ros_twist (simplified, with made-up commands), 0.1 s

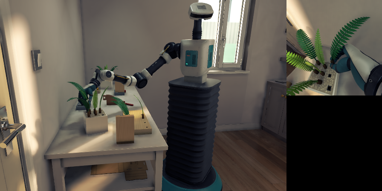R 656 -417 916, 38 56 -74, 81 -59 -4, 7, tips 15 35 124, 24 58 125, 7 58 125, -10 43 56, -22 41 51. Base. Camera 1382 513 1269, -79 -56 -26, -58 82 1

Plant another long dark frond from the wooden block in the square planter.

twist: {linear: {x: 0.003, y: 0.001, z: -0.021}, angular: {x: 0.00, y: 0.00, z: 0.00}}
gripper: {position: 0.000}
thumb: {thumb_x: 0.000, thumb_y: 0.000, thumb_z: 0.000}
index: {index_x: 0.000, index_y: 0.000, index_z: 0.000}
middle: {middle_x: 0.000, middle_y: 0.000, middle_z: 0.000}
ring: {ring_x: 0.000, ring_y: 0.000, ring_z: 0.000}
little: {little_x: 0.000, little_y: 0.000, little_z: 0.000}
cmd_vel: {linear: {x: 0.000, y: 0.000}, angular: {z: 0.00}}
